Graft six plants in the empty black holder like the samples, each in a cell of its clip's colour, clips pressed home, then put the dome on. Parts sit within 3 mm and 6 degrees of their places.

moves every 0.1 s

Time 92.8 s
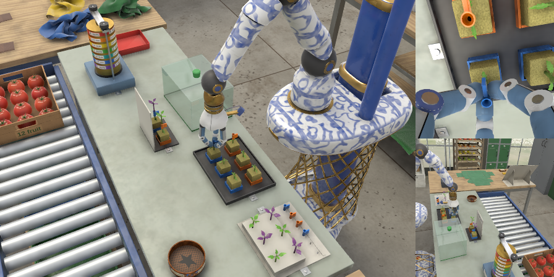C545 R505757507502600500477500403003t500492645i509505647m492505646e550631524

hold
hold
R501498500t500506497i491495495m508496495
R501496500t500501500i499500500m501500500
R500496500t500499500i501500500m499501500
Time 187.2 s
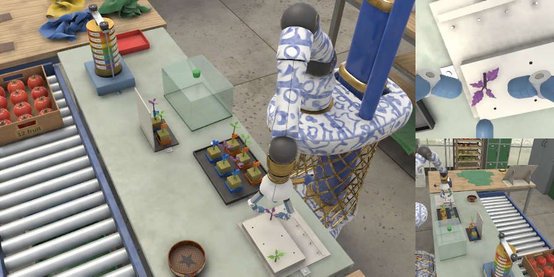C545 R546759440500600500468500405048t500468633i528516633m473516633e558641497

hold
R499510500
R499520499
R499524499
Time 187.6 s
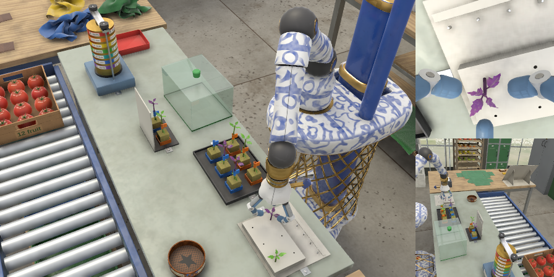C545 R546764439500600500468500405048t500468633i528516633m473516633e557643495

R500522500t500502500i498499500m502499500
R500518501t500508500i493496500m507496500
R500514501t500511500i490494500m510494500
R500507500t500507500i490494500m510494500
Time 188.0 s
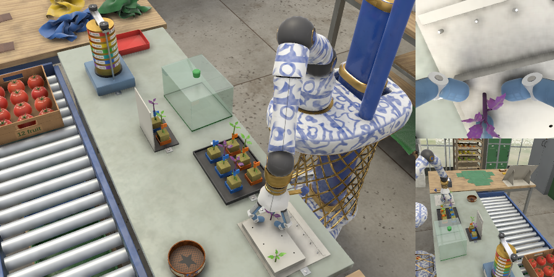C545 R546771440500600500468500405031t500477633i521512633m480512633e555647491

R500502500t500504500i495497500m505497500
Rt500503500i496498500m503498500
Ri496497500m504498500
Rt500503500i495497500m505497500
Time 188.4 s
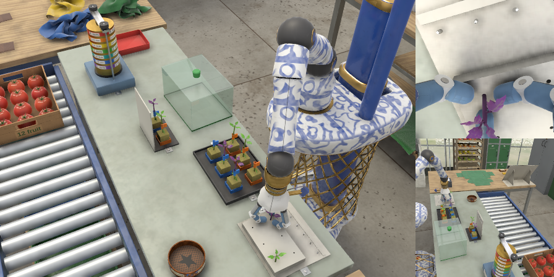C545 R546772439500600500468500405020t500480633i515509633m485509633e555648491

Rt500504500i495497500
Rt500504500i495497500m505497500
Rt500505500i495497500m505497500
Rt500505500i495497499m505497500
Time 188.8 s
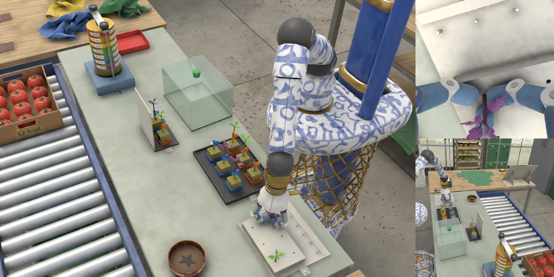C545 R546772439500600500468500405008t500486633i509505633m491505633e555648491

Rt500505500i495497499m505497500
Rt500505500i495497500m505497500
Rt500505500i500500499
Rt500501499i498499498m502499498
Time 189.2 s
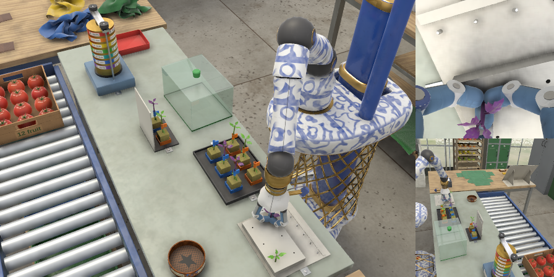C545 R546771439500600500468500405001t500490634i507504634m494503634e555648491

Rt500501498i496498496m503499497
hold
hold
R500492500
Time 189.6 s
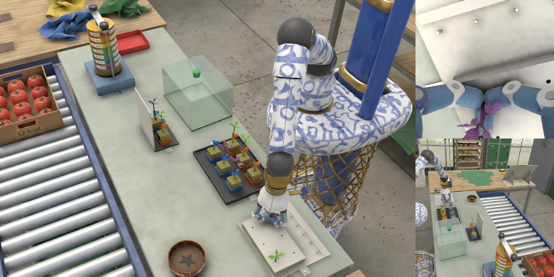C545 R546771440500600500468500405001t500490632i507504633m494503633e555648491

R500484500
R500478501500499500500
R499474502500497500500
R496464506500496500500
